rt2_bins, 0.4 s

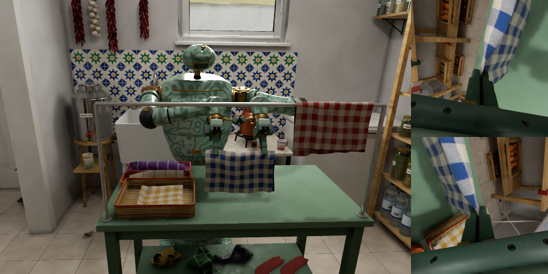R 566 67 203, 65 -1 -76, 76 1 65, 3. L 561 257 204, 64 2 -77, -77 0 -64, 2. Base. Camera 1602 -26 596, -95 5 -30, 4 100 2

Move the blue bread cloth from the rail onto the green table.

0 130 128 120 129 129 128 248 130 128 120 128 131 128 248 128 128 128
